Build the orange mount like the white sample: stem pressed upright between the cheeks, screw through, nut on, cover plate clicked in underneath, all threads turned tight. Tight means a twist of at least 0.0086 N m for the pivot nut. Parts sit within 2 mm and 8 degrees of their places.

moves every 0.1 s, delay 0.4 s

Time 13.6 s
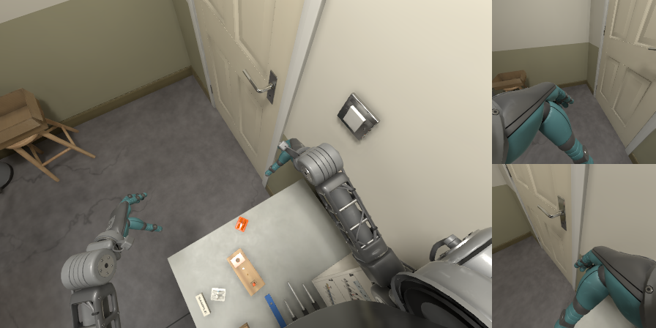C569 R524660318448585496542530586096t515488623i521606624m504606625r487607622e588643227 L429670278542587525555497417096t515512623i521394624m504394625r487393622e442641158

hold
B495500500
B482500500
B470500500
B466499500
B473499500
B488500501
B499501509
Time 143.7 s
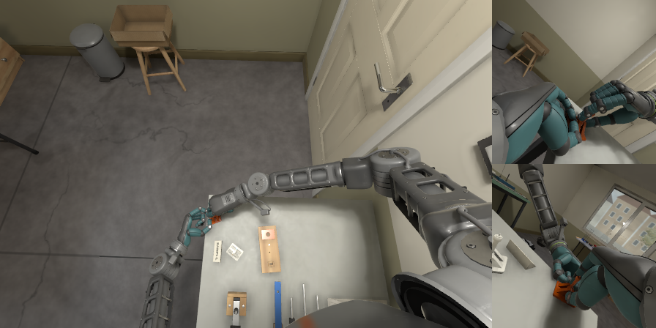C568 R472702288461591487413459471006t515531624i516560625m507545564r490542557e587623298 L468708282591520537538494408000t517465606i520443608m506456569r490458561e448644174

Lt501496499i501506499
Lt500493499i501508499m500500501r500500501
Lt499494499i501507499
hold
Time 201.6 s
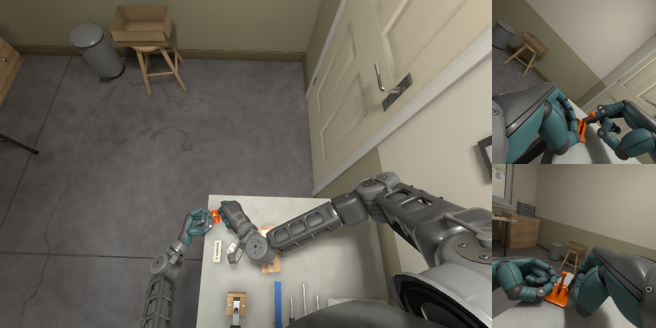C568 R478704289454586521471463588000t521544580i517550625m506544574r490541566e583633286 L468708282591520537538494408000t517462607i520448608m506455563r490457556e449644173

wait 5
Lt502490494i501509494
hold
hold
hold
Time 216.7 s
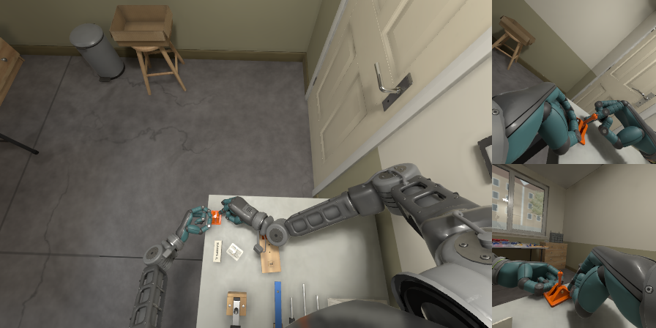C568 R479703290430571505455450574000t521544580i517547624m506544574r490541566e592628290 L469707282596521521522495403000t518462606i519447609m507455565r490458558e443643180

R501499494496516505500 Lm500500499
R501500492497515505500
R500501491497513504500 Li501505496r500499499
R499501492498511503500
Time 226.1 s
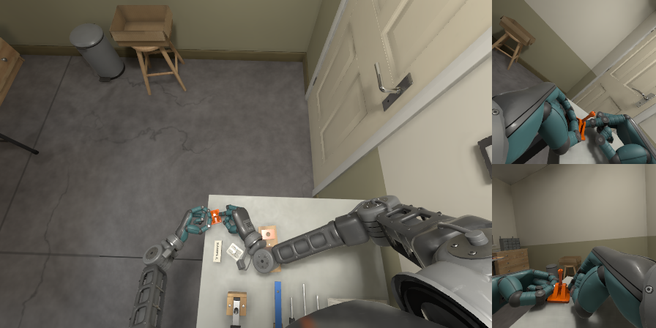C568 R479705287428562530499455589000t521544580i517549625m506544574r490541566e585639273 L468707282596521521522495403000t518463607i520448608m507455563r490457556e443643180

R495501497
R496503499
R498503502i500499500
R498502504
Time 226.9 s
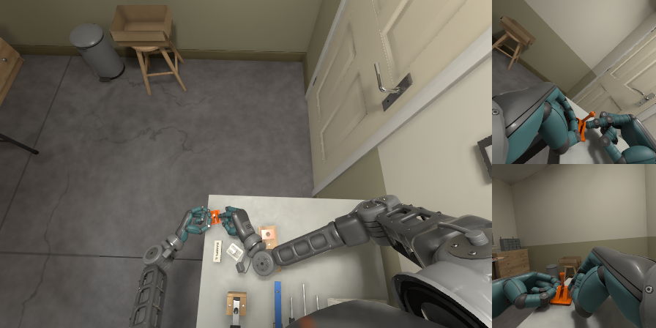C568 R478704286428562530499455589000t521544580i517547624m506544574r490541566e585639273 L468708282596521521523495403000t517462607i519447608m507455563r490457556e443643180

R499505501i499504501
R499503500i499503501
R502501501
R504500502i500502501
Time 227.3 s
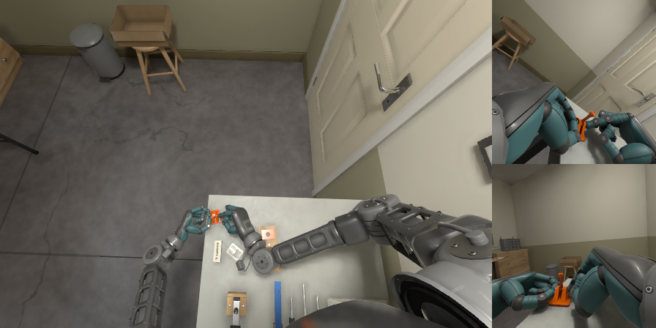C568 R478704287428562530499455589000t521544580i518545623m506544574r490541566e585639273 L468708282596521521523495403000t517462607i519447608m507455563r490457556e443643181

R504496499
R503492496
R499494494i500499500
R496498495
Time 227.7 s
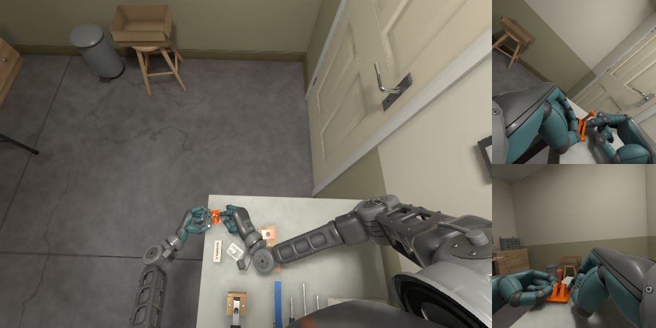C568 R479705288428562530498455589000t521544580i517549625m506544574r490541566e585639273 L469707282596521521522495403000t517462607i519447608m507455563r490457556e443643180

R495501497i500499500
R497503500
R498503502
R498502504
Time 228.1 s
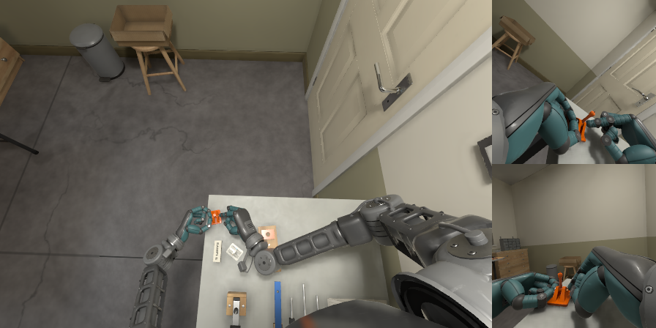C568 R479703286428562530498455589000t521544580i517549625m506544574r490541566e586638273 L469707282596521521522495403000t517462607i519447608m507455563r490457556e443643180

R498502505
R499503505
hold
R499504503i499503501
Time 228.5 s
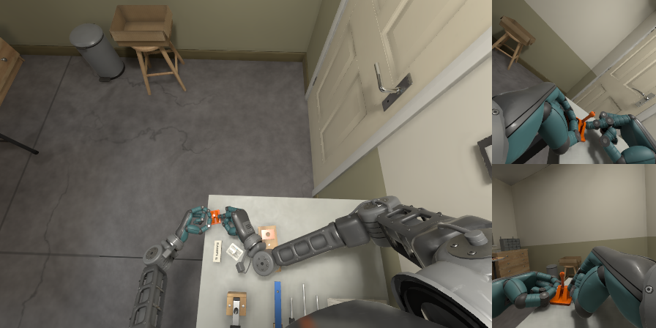C568 R478704286428562530499455589000t521544580i518546624m506544574r490541566e585639272 L468708282596521521522495403000t517462607i519447608m507455563r490457556e443643180

R499504501i499503501
R499503500i499503501
R502502500
R504500501
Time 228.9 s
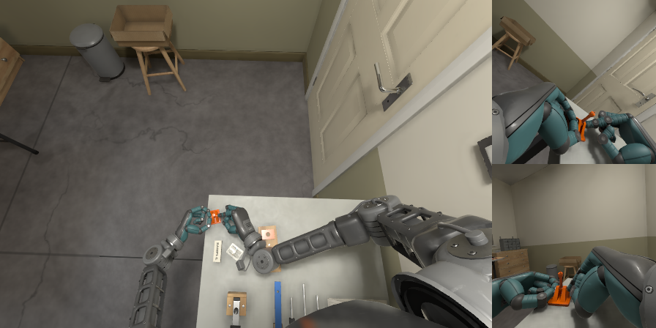C568 R478704287428562530499455589000t521544580i518546624m506544574r490541566e585639273 L468708282596521521523495403000t517462607i519447608m507455563r490457556e443643181

R503497503
R501495504i500499500e501498506
R499496503
Ri500499500
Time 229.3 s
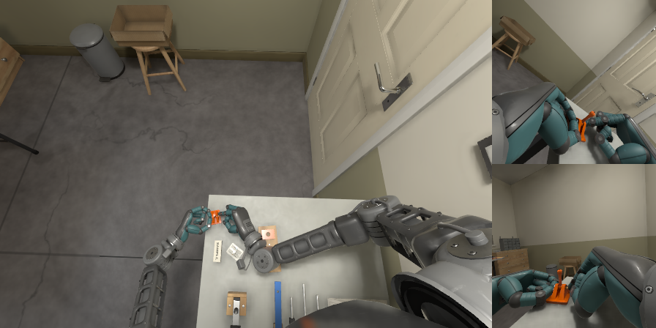C568 R479705287428562530499455589000t521544580i517549625m506544574r490541566e585639273 L469707282596521521522495403000t517462607i519447608m507455563r490457556e443643180

hold
hold
L500500500505500501500
L500500501510500502500
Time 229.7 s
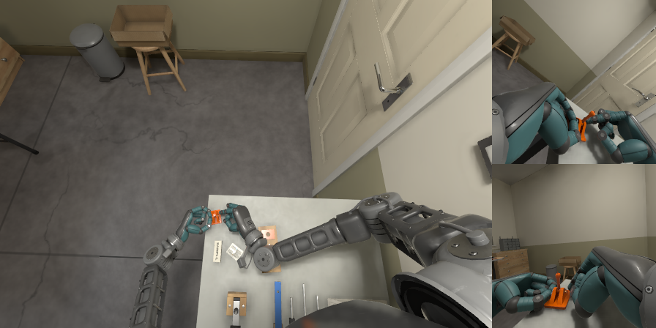C568 R479704289428562530499455589000t521544580i517549625m506544574r490541566e585638274 L469707282596521521522495403000t517462607i519447608m507455563r490457556e443643180

L500499501511500502500
L500499500511500502500
L499500500511500502500
L500500500509500502500
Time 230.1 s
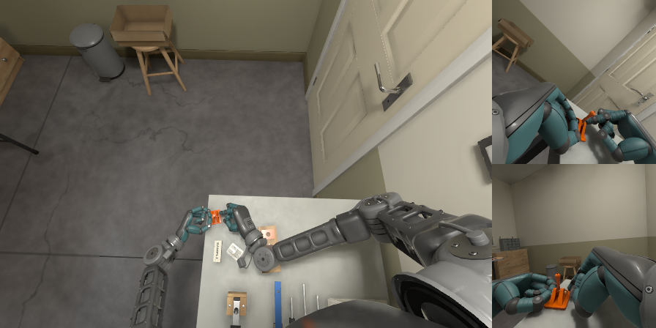C568 R479704289428562530499455589000t521544580i517547624m506544574r490541566e585638274 L469707282595521522522500403000t517462607i519447608m507455563r490457556e443643181

L501500501505500501500
L500500500i501504498
Lt500496497i501503499r500500501
Lt500497498m500501501r500501502
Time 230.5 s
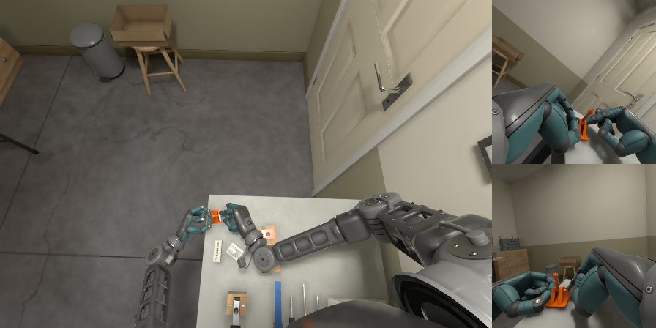C568 R479704289428562530499455589000t521544580i517547624m506544574r490541566e585638274 L468707282595520525522516404000t518462607i519447608m507455563r490457556e446644185

Lm500501502
Lm500501503r500501502
Lt500498498i500503498
Lm500500502r500501502
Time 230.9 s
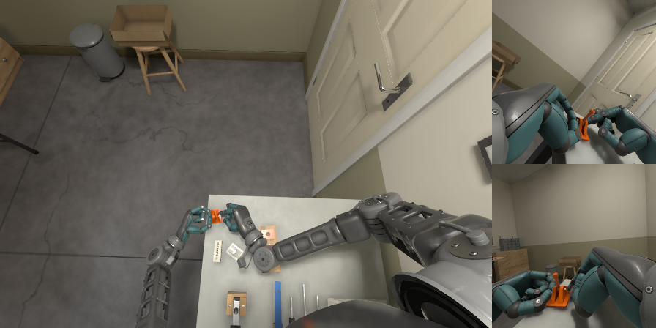C568 R479704289428562530499455589000t521544580i517547624m506544574r490541566e585638274 L468707282595520526522519404000t518461606i519447609m507455563r490457556e447644186

hold
hold
Lm500500501r500500501
L500501500494500498500
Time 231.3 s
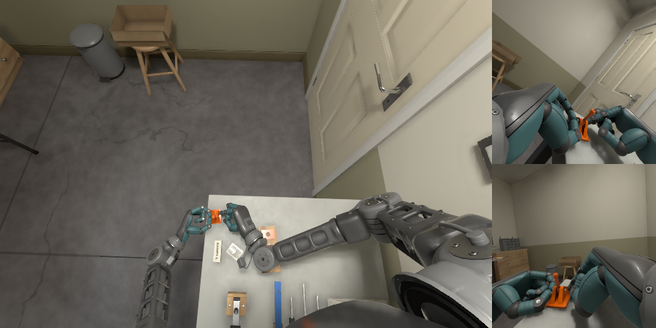C568 R479704289428562530499455589000t521544580i517547624m506544574r490541566e585638274 L469707282595520526522519404000t518461606i519447609m507456566r490458558e447644186

L500501500488500497500
R500500499 L500501499485500497500
L501501499486500498500e488497489
L500500500491500499500
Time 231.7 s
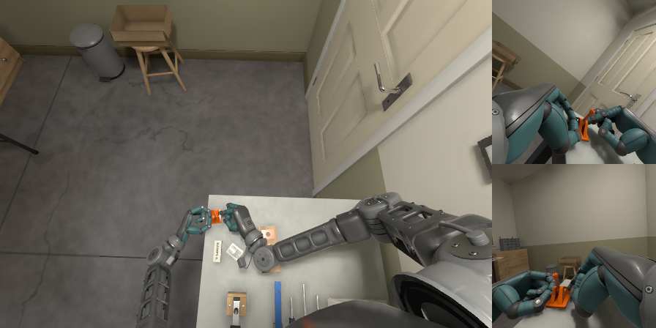C568 R479704289428562530499455589000t521544580i517547624m506544574r490541566e585638274 L469707282595520525522518404000t518462606i519447608m507456567r490459560e447644186

L499500501496500499500t499498500
hold
L501500500i501504498
hold
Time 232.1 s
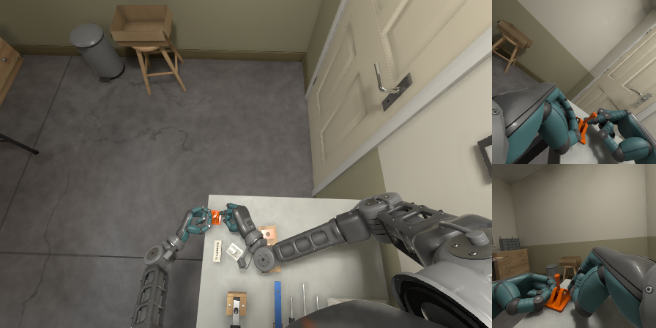C568 R479704288428562530498455589000t521544580i517547624m506544574r490541566e585638274 L469708282596521521522497403000t518461605i519447608m507456568r490459560e444643181

hold
Lr500500499
Lm500500499
Lt500498499i500503498
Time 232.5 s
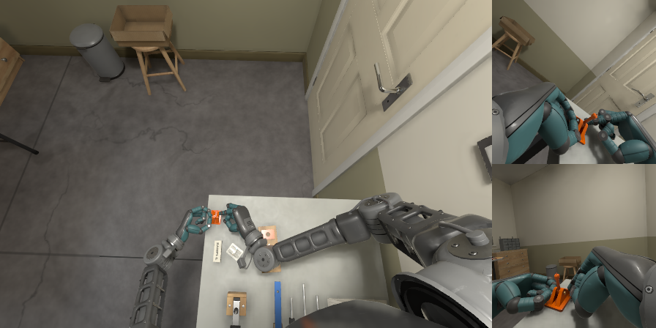C568 R479704288428562530498455589000t521544580i517547624m506544574r490541566e585638274 L469708282596520521522495403000t517461606i519447609m507456568r490459560e443643181

Lt500499500i500501500m499500500r500500501
Lt500502500i500498500m500500501r500500501
Lt500504500i500496500
Lt500505500i500496500
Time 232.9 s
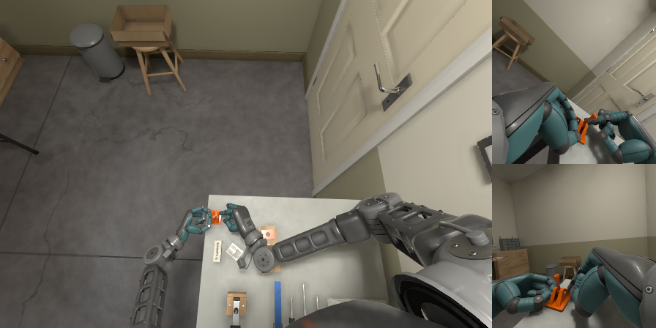C568 R479704288428562530499455589000t521544580i517547624m506544574r490541566e585638274 L469708282596520521522495403000t517462606i519447609m507456567r490459560e443643181

Lt500501500i499495500m500500503r500501502
Li499497499m500500504r500501504
Lt500499500m500500505r500501504
Lm499500502r500500503
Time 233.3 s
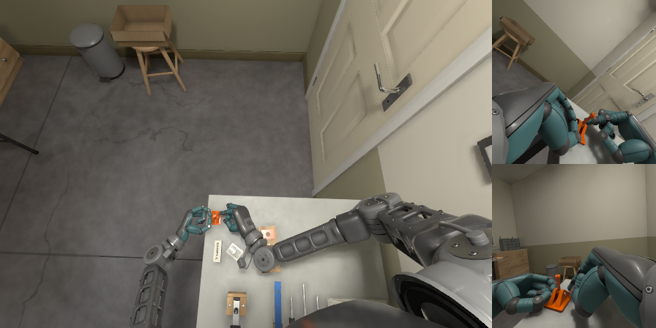C568 R479704288428562530499455589000t521544580i517547624m506544574r490541566e585638274 L469708282596520521522495403000t517464606i519444609m507456568r490459560e443643181

Lm499500502
Lr500500501
Lm500500502
Lm500500502
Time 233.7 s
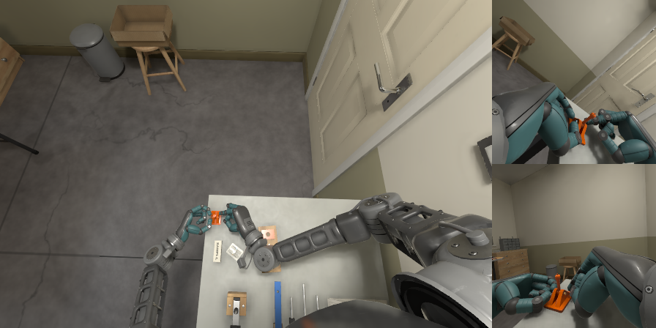C568 R479704288428562530499455589000t521544580i517547624m506544574r490541566e585638274 L469708282596520521522495403001t517465606i518441608m507456572r490460565e443643181

Li500501500
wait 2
R503500498 L499499500
R506501496 L496498500499500500500
R506502493 L493498501496501502500
R502502492 L491499501493502504500
R499501493 L491499501491502505500
R498501495 L494499500489503506500
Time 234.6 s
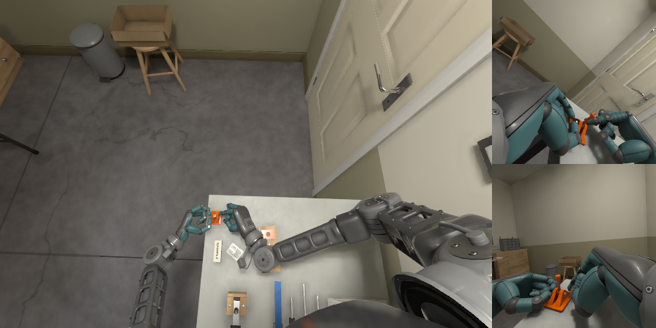C568 R480704288428562530499455589000t521544580i517547624m506544574r490541566e586638274 L468708282596520521522495403001t517465606i518441608m506457574r490460566e442643181

R498501497 L496499500488503506500
R497500499 L495499501489503506500
R496500501 L495500501490503506500
R495500501 L497500501492503505500
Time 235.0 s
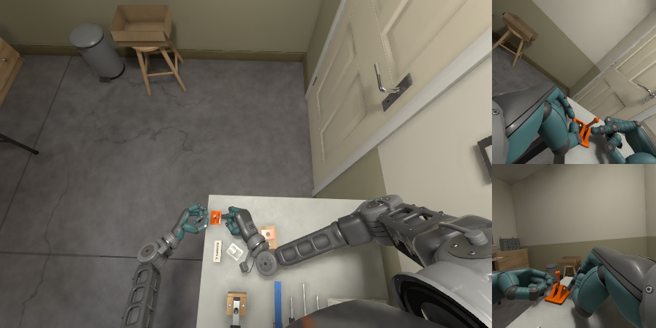C568 R481705285428562530499455589000t521544580i517547624m506544574r490541566e586639273 L465707282595526517521487403001t517465606i518441608m506457575r490460566e437642179

R494500501 L499500501495502502500
R494500500
R495500500
R495500500
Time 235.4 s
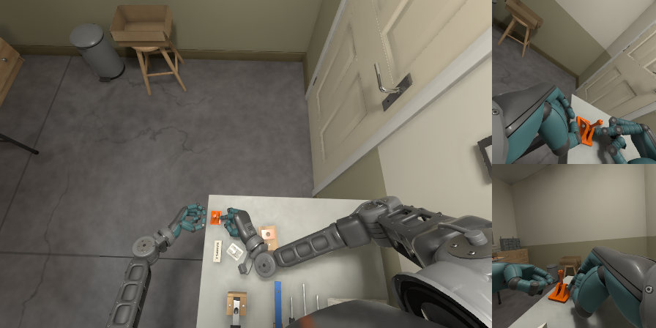C568 R480705285428562530498455589000t521544580i517547624m506544574r490541566e585639272 L463707282593536507518473405001t517465606i518441608m506457575r490460566e428638179

R496500501
R496500501
hold
R499499500
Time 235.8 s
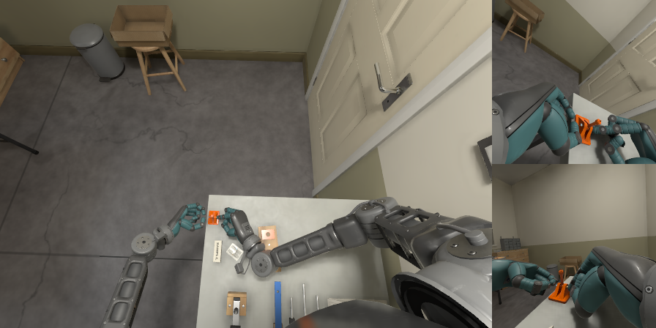C568 R477705285428562530498455589000t521544580i517547624m506544574r490541566e583640272 L463707282592538504517469406001t517465606i518441608m506457575r490460566e426637180

R502498500
R505495500
R510487499
R513479499e518493509
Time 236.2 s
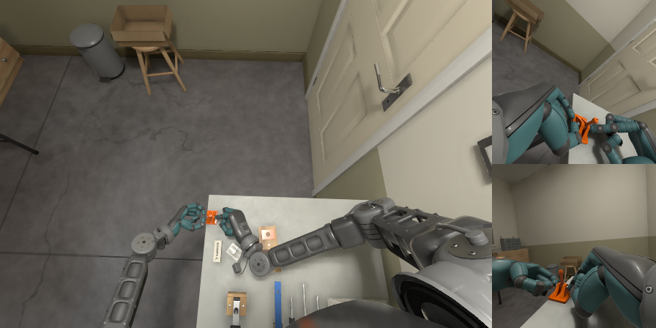C568 R476705285428562530498455589000t521544580i517547624m506544574r490541566e582640271 L463707282592538504517469406001t517465606i518441608m506457575r490460566e426637180

R512476500e518492510
R508478501e514493507
R504486500e508496503
hold
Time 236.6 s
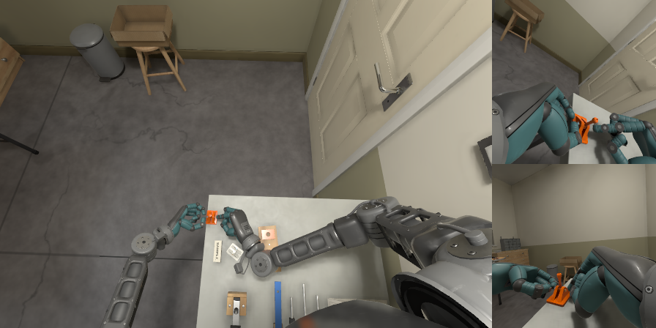C568 R478702285428562530498455589000t521544580i517547624m506544574r490541566e585639272 L462707282592538504517469406001t517465606i518441608m506457575r490460566e426637180

hold
hold
hold
hold
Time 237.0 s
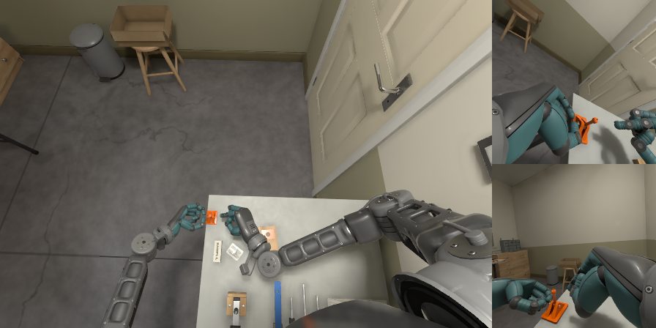C568 R481694285428562530498455589000t521544580i517547624m506544574r490541566e591636276 L463707282592538504517469406001t517465606i518441608m506457575r490460566e426637180

Rt500501505i499509502
Rt498492529i498527505
Rt495468543i496546502
Rt495450534i499546498
Rt496453513
Rt499475501i501514497
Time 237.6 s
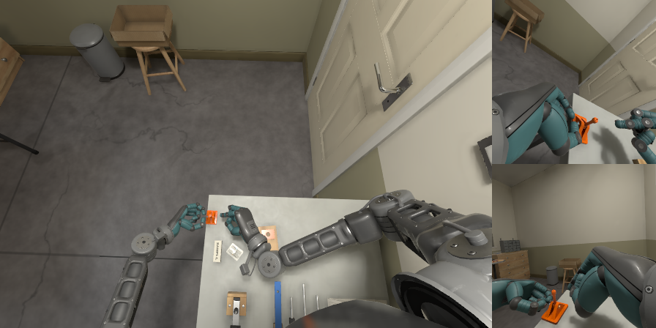C568 R481693285428562530498455589000t521545584i517551625m506544574r490541566e591636276 L463707282592538504517469406001t517465606i518441608m506457575r490460566e426637180

Rt499490498i500509497
Rt500496499
hold
hold
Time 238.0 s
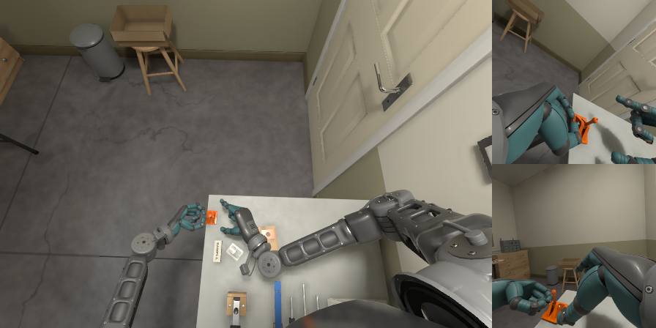C568 R481693285428562530498455589061t515494625i515598626m506544574r490541566e591636275 L463707282592538504517469406001t517465606i518441608m506457575r490460566e426637180

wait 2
R499500500502497499500t500509501i500484502
R498499501503493497500t500511501i500482502
R498499501505488495500t500514501i500485501
R497499501506485494500t500513500i500488500
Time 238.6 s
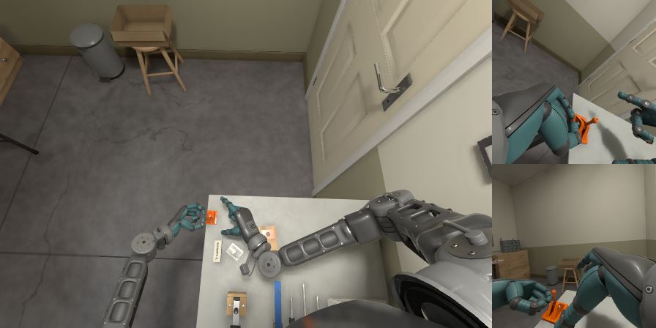C568 R481693285428562530498455589072t515488623i515606623m506544574r490541566e591636275 L463707282592538504517469406001t517465606i518441608m506457575r490460566e426637180

R496499501507485493500t500513500i500488500
R496499502507485493500t500513500i500488500
R496499501506484494500t500512500i500489500
R496499501506484494500t500510500i500495500
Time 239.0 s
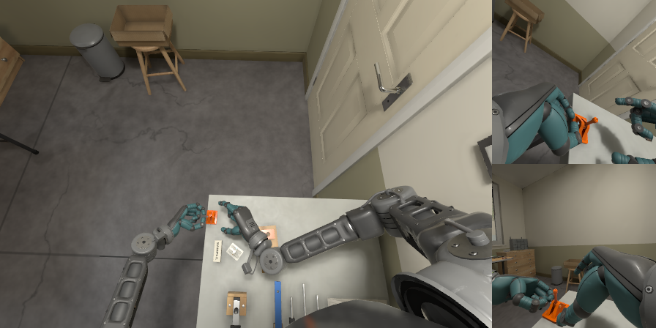C568 R481693285428564526488451587052t515499624i515588625m506544574r490541566e593634279 L463707282592538504517469406001t517465606i518441608m506457575r490460566e426637180

R496499501507484493500t500509500i500496500e501487520
R495499501507484493500t500501499i500494499m500500499r500500499
R495498502506484493500t500502500i500498500m500500501r500499500
R496499501506484493500t500502499i500497499m501500500
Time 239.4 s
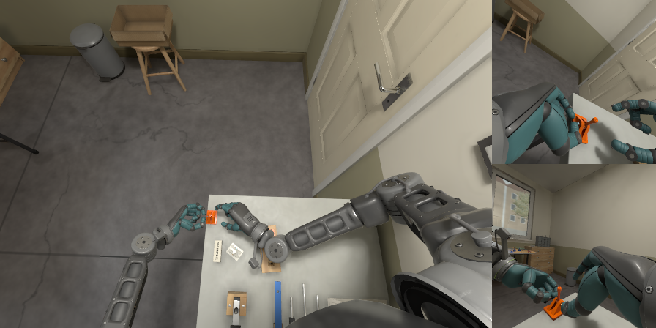C568 R479693285429569516464446576028t515516625i515573626m506543574r490541566e595630286 L463707282592538504517469406001t517465606i518441608m506457575r490460566e426637180

R496499501507484494500t500507499i500494499m500500497r500500497
R495499501507485494500t500501500i500499500m500501500r500501500
R495499501506485493500t500503500i500497500m500500499r500501499
R496499501506484493500t500498501i500504501m500500502r500500502
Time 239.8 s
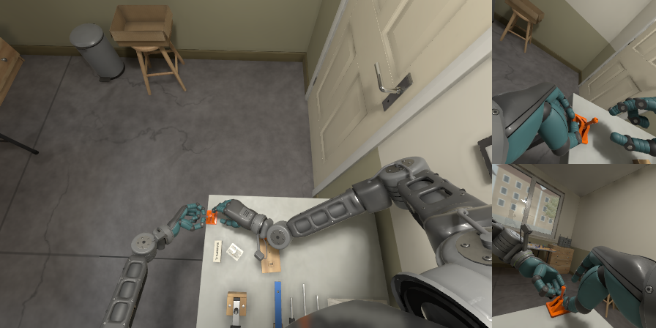C568 R477692285434575507442444559019t515522624i515568625m506543574r490540566e595624293 L463707282592538504517469406001t517465606i518441608m506457575r490460566e426637180

R496498501507484493500
R495499501507484493500
R494499500506484494500
R495499501506485494500
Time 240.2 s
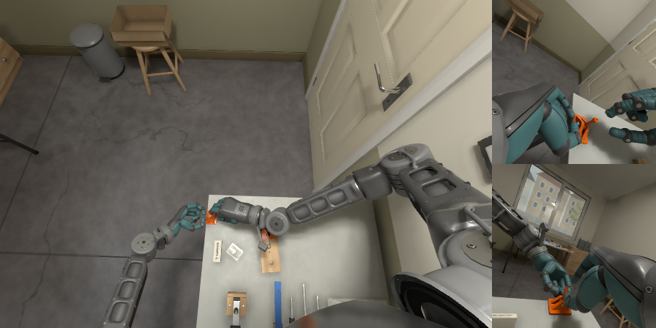C568 R475692285441581500425446539014t515526624i515566625m506544573r490541565e594619299 L463707282592538504517469406001t517465606i518441608m506457575r490460566e426637180

R495499501506485493500
R495499501507485493500
R496499501506486494500
R497500500504489495500
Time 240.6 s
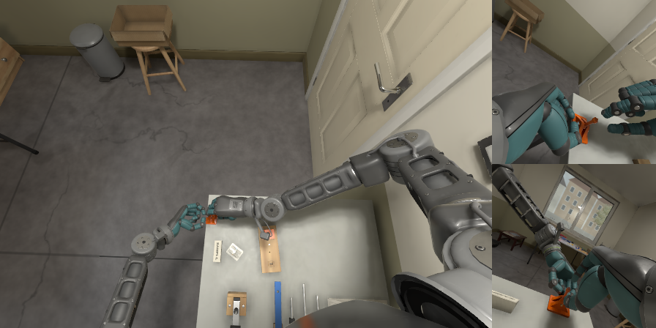C568 R473692285450586495414451515017t515524624i516569626m506543574r490540566e591614305 L463707282592538504517469406001t517465606i518441608m506457575r490460566e426637180

R499505500502493496500 L500500499
R499508500
R500506500501499499500
hold
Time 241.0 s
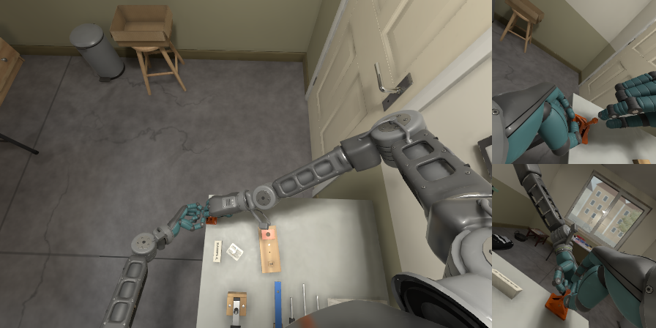C568 R471691285460592494409460489017t515524624i516569626m506543574r490540566e581606314 L463707282592538504517469406001t517465606i518441608m506457575r490460566e426637180

hold
hold
R498501500499501501500
R496503501499502501500
